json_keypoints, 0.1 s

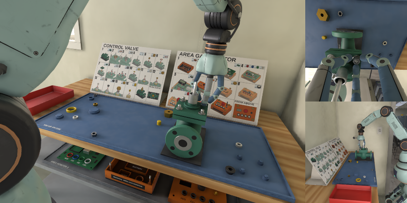R 445 -231 1024, 0 1 -100, -44 -90 0, 24, tips 0 -20 146, 17 10 146, -18 10 146. Base. Camera -106 -242 1238, 86 30 -41, 36 -93 6
{"arm": {"points": [445.2, -231.7, 1144.4, 454.7, -211.3, 1024.5, 435.5, -250.7, 1024.3], "thumb": [0.0, -19.7, 146.2], "index": [17.1, 9.7, 146.3], "middle": [-17.6, 10.2, 146.2]}, "base": [0.0, 0.0, 0.000]}

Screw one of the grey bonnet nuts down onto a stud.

{"arm": {"points": [445.4, -231.4, 1144.1, 445.0, -213.4, 1024.2, 445.0, -248.4, 1024.0], "thumb": [0.0, -15.7, 146.2], "index": [13.1, 7.7, 146.3], "middle": [-14.6, 8.2, 146.2]}}
